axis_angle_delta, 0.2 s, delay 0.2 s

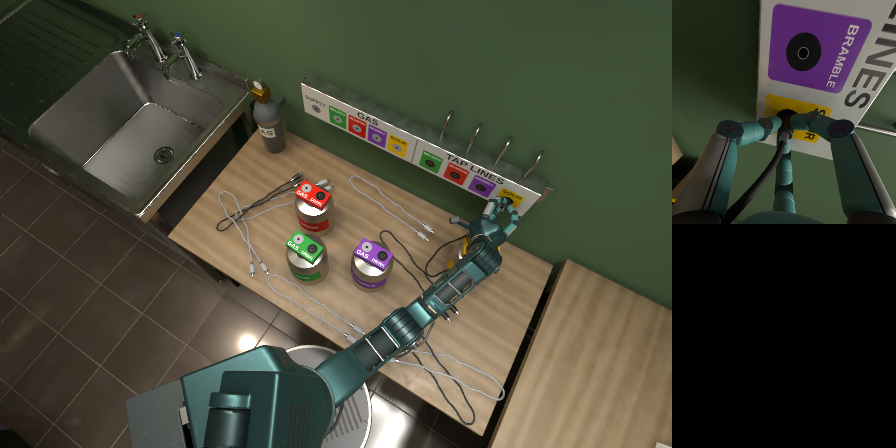R 756 285 288, 85 51 -15, 30 -22 93, 12, tips 0 -12 150, 15 9 150, -11 7 150. Base. Camera 163 -19 1293, 12 39 -91, 93 -35 -2

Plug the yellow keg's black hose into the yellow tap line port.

position: 0.1 0.1 0.0; rotation: -0.25 0.21 0.95 0.2; gripper: 3.8; thumb: 0.0 -1.6 0.2; index: 0.9 0.5 0.2; middle: -1.4 0.7 0.2
base: 0.0 0.0 0.0
